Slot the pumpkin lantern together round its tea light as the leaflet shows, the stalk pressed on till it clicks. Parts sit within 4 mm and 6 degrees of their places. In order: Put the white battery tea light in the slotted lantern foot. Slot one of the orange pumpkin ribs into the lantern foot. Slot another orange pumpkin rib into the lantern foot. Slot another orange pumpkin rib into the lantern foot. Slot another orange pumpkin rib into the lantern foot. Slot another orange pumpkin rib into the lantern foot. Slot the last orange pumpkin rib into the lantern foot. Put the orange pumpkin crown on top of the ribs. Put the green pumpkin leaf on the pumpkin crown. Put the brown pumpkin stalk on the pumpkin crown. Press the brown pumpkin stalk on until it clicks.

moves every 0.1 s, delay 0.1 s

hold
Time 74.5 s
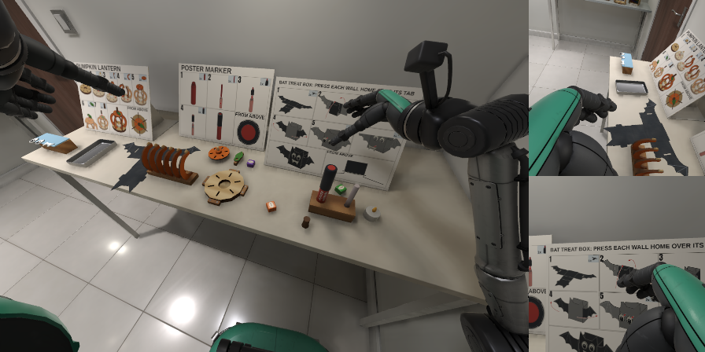C545 R543547343443567548546477586096t515488623i521606624m504606625r487607622l472604602e588586251 L428520326504569572600500495096t515512623i521394624m504394625r487393622l472396602e383490241 E510536

E492503
E475510
E460517
E461517
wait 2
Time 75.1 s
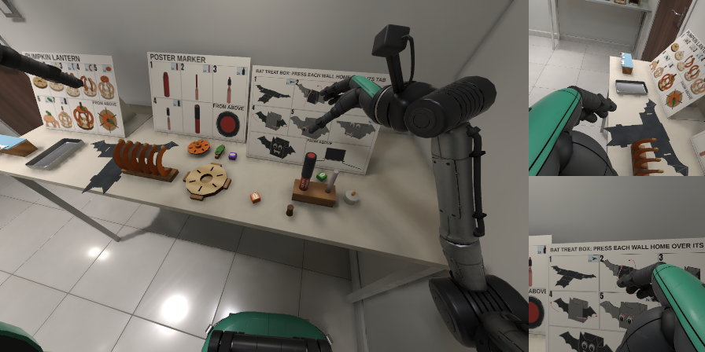C549 R527546349437567540534477591096t515488623i521606624m504606625r487607622l472604602e584585264 L415519316494569572600500509096t515512623i521394624m504394625r487393622l472396602e383489226 E501539

hold
hold
hold
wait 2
R500496499e496499500 L500496499e502495497
R500488499e490494498 L500489498e506482492
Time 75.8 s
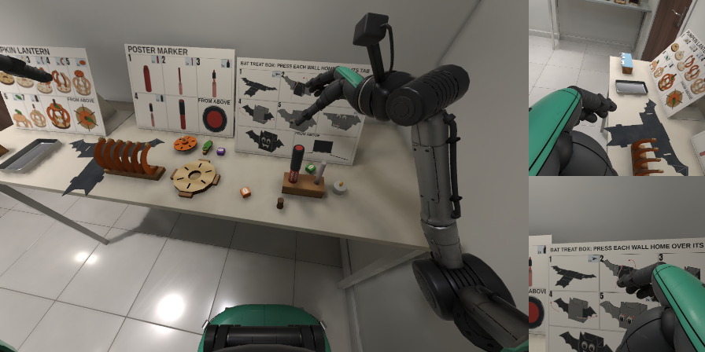C550 R524545350436567538531478592096t515488623i521606624m504606625r487607622l472604602e583585266 L413519314492569572599499511096t515512623i521394624m504394625r487393622l472396602e383488223 E500540

R500480499501500500500e486486495 L500481498501500500500e508470489
R500478499e486482493 L500478498e509464491
R501484499e487485493 L500483499500500500500e508468494
R501495501499500500500e487494495 L500493502499500500500e507480497
R500502502e491501498 Le504492500
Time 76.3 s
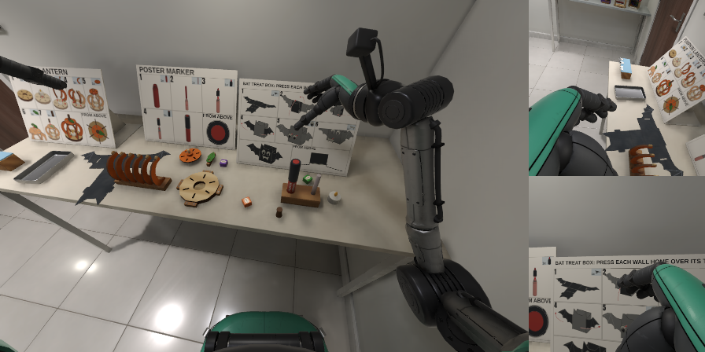C547 R524547354436566538531477592096t515488623i521606624m504606625r487607622l472604602e575588268 L413520319492569572599499511096t515512623i521394624m504394625r487393622l472396602e388484223 E500540

hold
hold
hold
hold
B499503499
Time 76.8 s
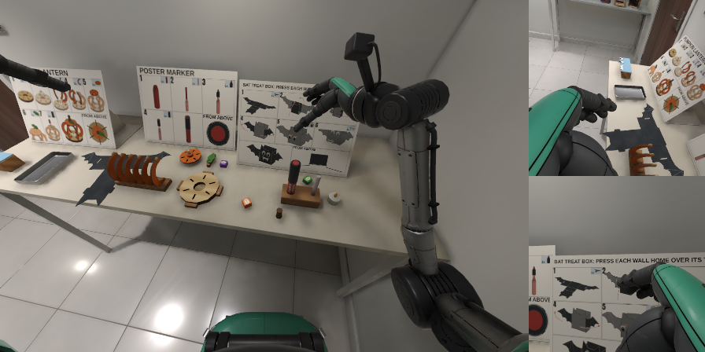C547 R524547354436566538531477592096t515488623i521606624m504606625r487607622l472604602e575589268 L413520319492569572599500511096t515512623i521394624m504394625r487393622l472396602e388483223 E500540

L500500500 B498510496
B497519493
B495527490
B494535487
B493541485
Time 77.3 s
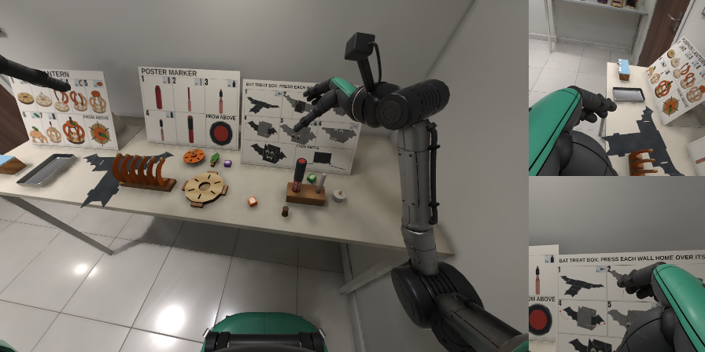C547 R524547354436566538531477592096t515488623i521606624m504606625r487607622l472604602e574589267 L413520319492569572599500511096t515512623i521394624m504394625r487393622l472396602e387483223 E500540

B492546483
B491549481
B491552480
B492552481
B492550482
